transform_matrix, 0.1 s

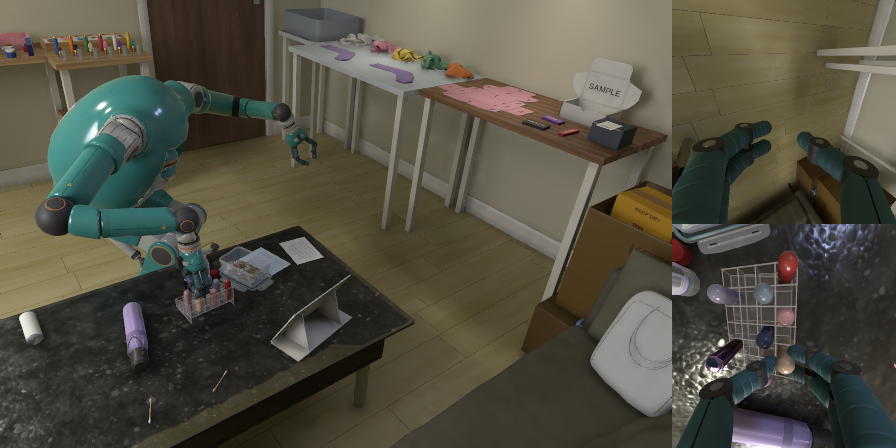R 398 -438 505, 6 0 -100, 80 -60 5, 8, tips 0 -14 145, 12 12 147, -12 10 146. L 560 414 575, 47 19 -86, 67 56 48, 27, tips 0 23 145, 12 -21 146, -12 -21 146. Base. Camera 895 -1522 1438, -9 85 -51, 99 14 6
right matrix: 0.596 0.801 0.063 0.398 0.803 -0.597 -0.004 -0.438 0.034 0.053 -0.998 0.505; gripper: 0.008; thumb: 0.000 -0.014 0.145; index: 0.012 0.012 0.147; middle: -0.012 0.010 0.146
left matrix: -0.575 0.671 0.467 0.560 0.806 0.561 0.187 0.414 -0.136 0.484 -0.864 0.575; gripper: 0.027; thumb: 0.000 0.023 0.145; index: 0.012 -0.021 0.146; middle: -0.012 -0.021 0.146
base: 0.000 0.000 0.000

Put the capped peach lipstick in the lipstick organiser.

right matrix: 0.596 0.801 0.063 0.398 0.802 -0.597 -0.004 -0.438 0.035 0.053 -0.998 0.500; gripper: 0.000; thumb: 0.000 -0.004 0.141; index: 0.012 0.003 0.143; middle: -0.012 0.004 0.144
left gripper: 0.028; thumb: 0.000 0.024 0.145; index: 0.012 -0.022 0.146; middle: -0.012 -0.022 0.146
